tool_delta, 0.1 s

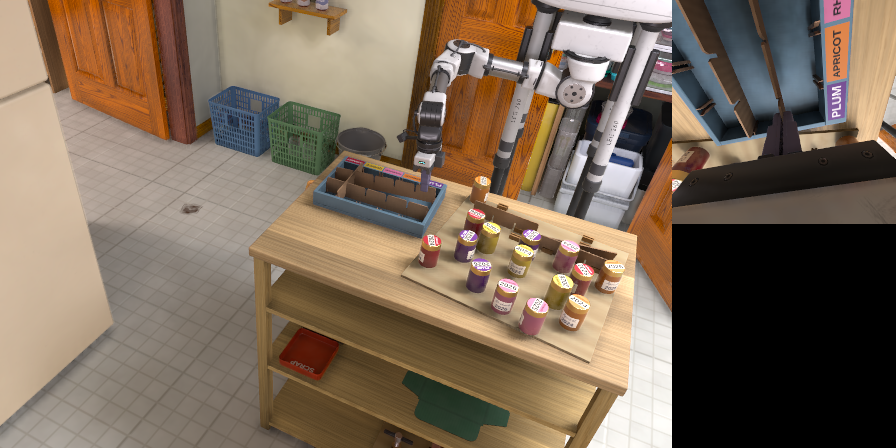R 306 859 1330, 7 100 -3, 42 0 91, 1. Base. Camera 1783, 4 60 80, 100 -6 0

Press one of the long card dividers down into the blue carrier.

R500500502500501500499 B500500500
